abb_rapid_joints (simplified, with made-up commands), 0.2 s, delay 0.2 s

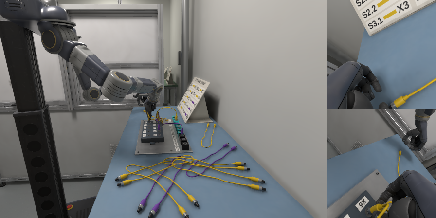R joints 37 55 -91 74 90 -55 -64, 481 -47 71, 6 5 -100, 1 100 5, 1, tips 15 36 124, 16 58 126, 7 45 63, -10 42 56, -22 42 51. L joints -7 20 33 81 3 -63 -23, 545 315 51, 1 0 -100, -100 -9 -1, 10, tips 18 -29 106, 17 -65 108, 7 -43 74, -10 -40 66, -22 -39 60. Torso joints 726. Base. Camera 190 -1059 405, 34 90 -26, 93 -36 -1
T_ROB_R: MoveAbsJ [37.1,55.1,-90.9,73.9,90.1,-54.9,-64.2], v10, fine, tool0;
T_ROB_R: g_MoveTo 0.8;
T_ROB_R: Set_thumb [14.9,35.7,124.1];
T_ROB_R: Set_index [16.3,57.9,125.9];
T_ROB_R: Set_middle [6.8,45.1,62.7];
T_ROB_R: Set_ring [-10.3,42.1,56.1];
T_ROB_R: Set_little [-21.8,41.9,50.6];
T_ROB_L: MoveAbsJ [-7.1,19.6,32.8,81.4,3.3,-62.9,-22.8], v10, fine, tool0;
T_ROB_L: g_MoveTo 10.0;
T_ROB_L: Set_thumb [17.5,-29.0,106.1];
T_ROB_L: Set_index [17.5,-64.6,107.9];
T_ROB_L: Set_middle [6.6,-43.3,74.4];
T_ROB_L: Set_ring [-9.9,-40.2,65.9];
T_ROB_L: Set_little [-21.6,-38.8,59.8];
Set_torso [725.6];
Set_base [0.0,0.0,0.0];

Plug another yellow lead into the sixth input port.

T_ROB_R: MoveAbsJ [36.6,53.8,-90.9,71.8,90.0,-54.3,-66.1], v50, fine, tool0;
T_ROB_R: g_MoveTo 0.0;
T_ROB_R: Set_thumb [18.1,61.0,113.9];
T_ROB_R: Set_index [21.0,32.1,113.9];
T_ROB_R: Set_middle [6.8,45.2,62.6];
T_ROB_R: Set_ring [-10.5,42.4,56.0];
T_ROB_R: Set_little [-21.4,41.9,50.4];
T_ROB_L: MoveAbsJ [-7.0,19.8,32.8,81.1,3.1,-62.9,-22.8], v10, fine, tool0;
T_ROB_L: g_MoveTo 10.3;
T_ROB_L: Set_thumb [17.4,-28.5,106.1];
T_ROB_L: Set_index [17.4,-64.3,107.1];
T_ROB_L: Set_middle [6.6,-43.4,74.6];
T_ROB_L: Set_ring [-10.0,-40.1,65.6];
T_ROB_L: Set_little [-20.7,-38.7,59.2];
